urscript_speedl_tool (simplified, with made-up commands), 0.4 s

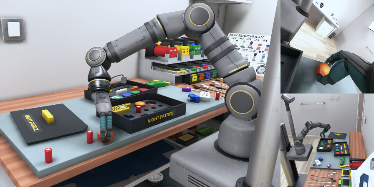R -87 317 661, 0 100 0, 19 0 -98, 39, tips 13 13 105, 18 65 106, 3 65 105. Base. Camera 360, 1 29 96, 100 -4 0

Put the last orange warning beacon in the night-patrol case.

speedl(in_tool([0.001, -0.001, -0.030, 0.00, 0.00, 0.00]), a=5)
rq_move(187)
set_thumb([0.000, 0.009, -0.001])
set_index([0.000, -0.009, 0.000])
set_middle([0.000, -0.002, 0.000])
set_base([0.000, 0.000, 0.000])
